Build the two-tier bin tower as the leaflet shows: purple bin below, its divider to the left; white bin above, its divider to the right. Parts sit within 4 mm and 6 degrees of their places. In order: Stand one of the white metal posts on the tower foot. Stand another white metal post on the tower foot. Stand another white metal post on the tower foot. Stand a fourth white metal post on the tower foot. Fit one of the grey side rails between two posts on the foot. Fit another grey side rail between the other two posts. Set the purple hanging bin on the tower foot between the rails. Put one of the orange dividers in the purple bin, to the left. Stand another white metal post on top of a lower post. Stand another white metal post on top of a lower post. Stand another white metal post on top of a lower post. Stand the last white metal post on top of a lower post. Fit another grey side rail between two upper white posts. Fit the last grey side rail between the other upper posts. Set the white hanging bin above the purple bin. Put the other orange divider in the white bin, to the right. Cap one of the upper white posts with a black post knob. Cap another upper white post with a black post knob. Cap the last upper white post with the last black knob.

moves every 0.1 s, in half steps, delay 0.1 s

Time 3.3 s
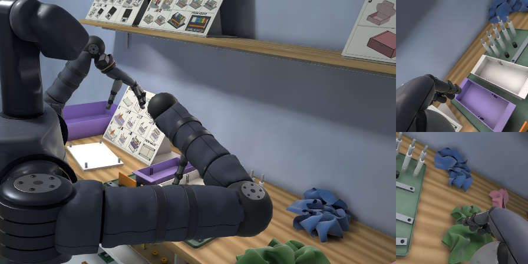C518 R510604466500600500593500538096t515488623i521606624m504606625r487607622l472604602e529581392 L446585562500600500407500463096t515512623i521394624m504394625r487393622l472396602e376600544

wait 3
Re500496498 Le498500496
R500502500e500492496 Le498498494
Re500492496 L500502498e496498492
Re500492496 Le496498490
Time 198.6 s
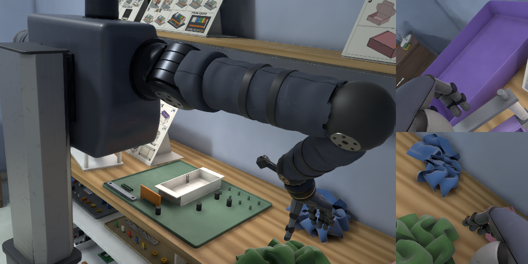C518 R579627453500600500578500563096t515488623i521606624m504606625r487607622l472604602e560532372 L382606658498600500551501414032t515476624i524430625m506430625r490461565l479461558e362539565

L543492434500516500500r500499501l500500502
L553516419500518500500
L555528415498518500500
L557532415498518500500
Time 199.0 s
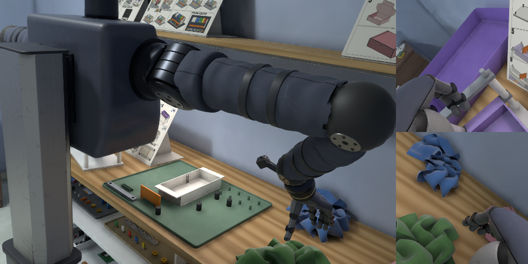C518 R578627453500600500578500563096t515488623i521606624m504606625r487607622l472604602e560532372 L393607642498600501539501408032t515476624i524430625m506430625r490460566l479461560e354536558

L557534415498518498500
L555534415498518498500
L555532415500518498500
L555530415500518500500
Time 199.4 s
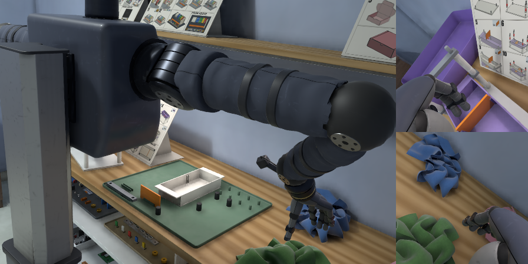C518 R578627453500600500578500563096t515488623i521606624m504606625r487607622l472604602e560532372 L405614624499600501527501404032t515476624i524430625m506430625r490460566l479461560e351534555

L555532415498518500500
L555532415498518500500
L555532415498518498500
L555532415498518498500
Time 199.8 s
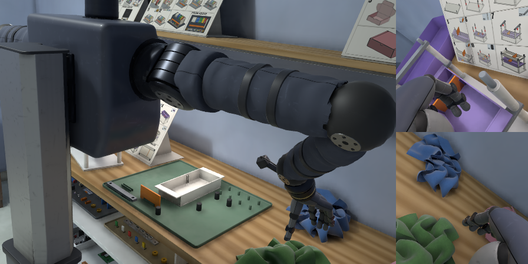C518 R578627453500600500578500563096t515488623i521606624m504606625r487607622l472604602e560532372 L417621605499600501513501401032t515476624i524430625m506430625r490460566l479461560e352536556

L555532415498518500500
L555530417500518500500
L555530417500518500500e532528526
L555532415500518500500
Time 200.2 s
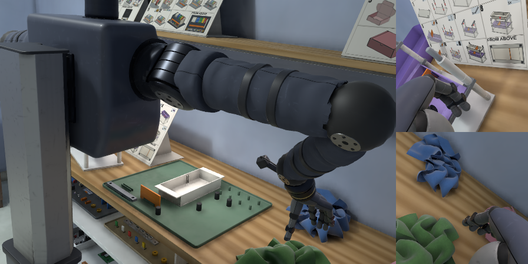C518 R578627453500600500578500563096t515488623i521606624m504606625r487607622l472604602e560531372 L429628587499600501500501400032t515476624i524430625m506430625r490460566l479461560e358542561

L557530417500518498500
L555532415498516500500
L555532415498516500500
L555532415498518500500e562558521
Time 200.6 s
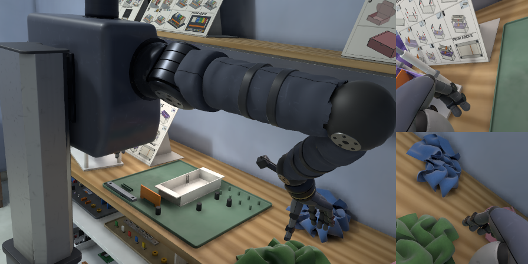C518 R578627453500600500578500563096t515488623i521606624m504606625r487607622l472604602e560531372 L441635568499600500487500401032t515476624i524430625m506430625r490460566l479461560e368553566

L555532415500518500500e566560519
L557530417500518498500e570564511
L553532417498518500500
L541536434500516500500
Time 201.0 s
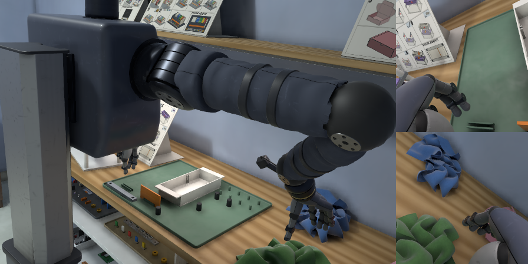C518 R579627453500600500578500563096t515488623i521606624m504606625r487607622l472604602e560532372 L453642550500600500473500404032t515476624i524430625m506430625r490460566l479461560e383567569

L530542454500512500500
L516530478
L504510494
hold
